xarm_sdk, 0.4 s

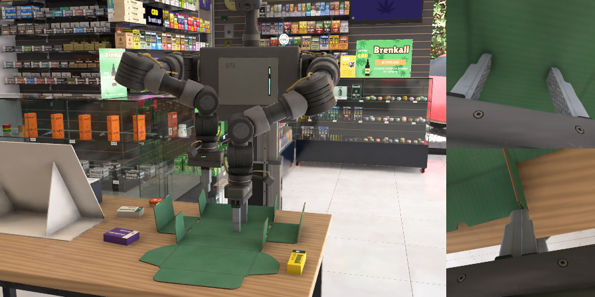R 387 -97 85, 1 0 -100, -10 -100 0, 0. L 505 32 15, 0 0 -100, 100 -9 0, 70. Base. Camera 1849 252 494, -96 -19 -18, -20 98 -1
right.set_servo_cartesian([386.6, -97.1, 85.3, 179.8, -0.6, -5.6])
right.set_gripper_position(0)
left.set_servo_cartesian([505.4, 32.0, 14.9, 179.9, 0.0, 84.8])
left.set_gripper_position(539)
base.move(0.0, 0.0, 0.0)

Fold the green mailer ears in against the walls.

right.set_servo_cartesian([439.9, -96.3, 84.1, 180.3, 1.2, -5.3])
left.set_servo_cartesian([504.8, 33.0, 5.9, 180.0, 0.1, 84.5])
left.set_gripper_position(543)
base.move(-0.1, 0.0, 0.0)
